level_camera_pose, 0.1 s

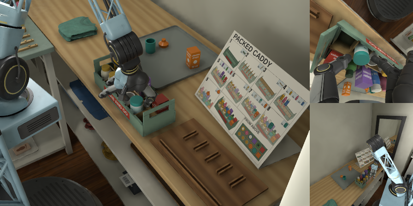R -69 886 1013, 7 97 25, -93 -2 36, 57, tips 0 -41 176, 30 125 157, 0 39 178, -30 124 157. Base. Camera 1778, 0 67 75, 100 0 0
R483722503507597525407498536057t500500500i500500500m500500500r500500500 B500500500

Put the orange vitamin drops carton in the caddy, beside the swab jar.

R483719503507597525407498536058m500501500r500500501
